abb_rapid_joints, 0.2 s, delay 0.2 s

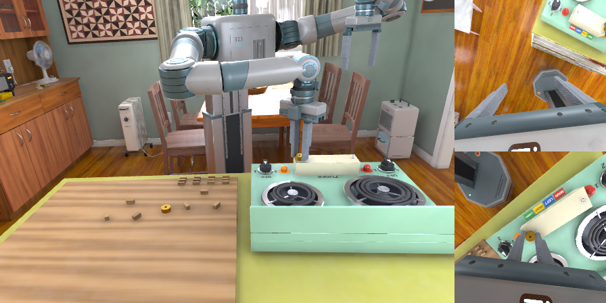R joints 81 30 -84 101 -98 93 -34, 603 -124 119, 0 -1 -100, 97 25 0, 27. L joints 110 55 -86 125 -69 99 -107, 459 263 329, 0 0 -100, 0 -100 0, 128. Torso joints 773. Base. Camera 1249 -691 507, -82 41 -40, 47 88 -5
T_ROB_R: MoveAbsJ [80.7,30.4,-84.2,101.0,-98.2,92.7,-34.3], vmax, fine, tool0;
T_ROB_R: g_MoveTo 26.6;
T_ROB_L: MoveAbsJ [109.6,54.5,-86.0,125.4,-69.0,99.4,-106.9], vmax, fine, tool0;
T_ROB_L: g_MoveTo 128.0;
Set_torso [773.5];
Set_base [0.0,0.0,0.0];

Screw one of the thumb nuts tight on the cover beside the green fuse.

T_ROB_R: MoveAbsJ [79.8,30.6,-83.0,101.2,-98.6,93.1,-0.1], vmax, fine, tool0;
T_ROB_R: g_MoveTo 21.5;
Set_base [0.1,0.0,0.0];
